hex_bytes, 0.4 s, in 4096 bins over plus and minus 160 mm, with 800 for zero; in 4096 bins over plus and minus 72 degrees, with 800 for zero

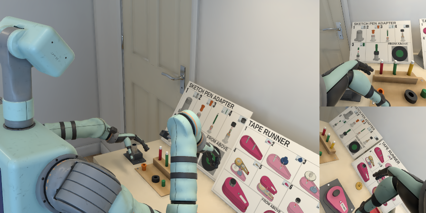R 130 626 1020, 0 100 0, 75 0 66, 81, tips 13 -10 103, 18 89 104, 3 90 105. L -76 774 1385, 59 71 -38, -58 4 -82, 79, tips 13 8 104, 17 -84 106, 3 -83 105. Camera 851, 0 38 92, 100 0 0

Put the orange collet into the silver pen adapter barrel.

80080080080080080000080080080080080080080080080081E7FF82376B6F094566A8007AC7FE7FF8C180680189F80B
